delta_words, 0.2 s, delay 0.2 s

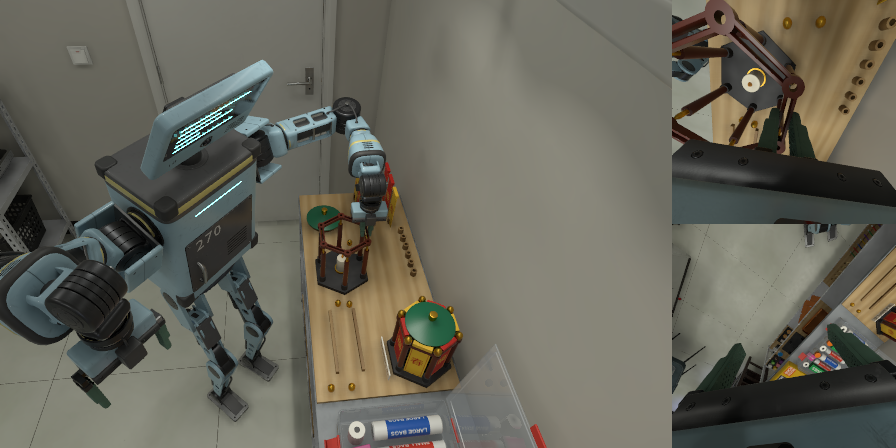R -297 680 317, 0 100 0, 55 0 83, 110. L 148 1052 988, 0 100 0, 99 0 12, 14. Base. Camera 1273, 3 72 70, 100 -4 0

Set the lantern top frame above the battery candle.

R right 0 L down 18 near 1 tipaway 0 close 14 B500500500
